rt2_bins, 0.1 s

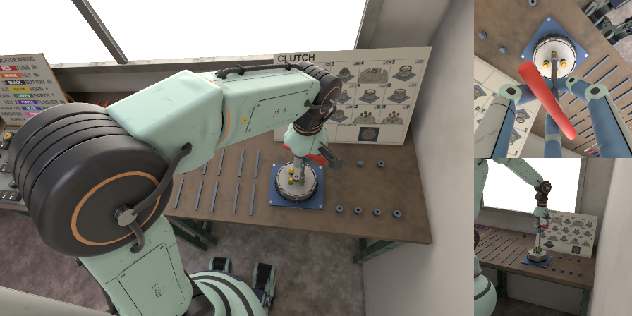R 333 -230 218, 0 0 -100, -18 98 0, 5, tips 0 -9 146, 10 6 146, -9 4 146. Base. Camera 21 -212 810, 45 23 -87, 15 -97 -18

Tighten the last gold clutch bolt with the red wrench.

0 128 128 127 128 128 117 255 128 128 128 128 128 128 128 128 128 128 128 128
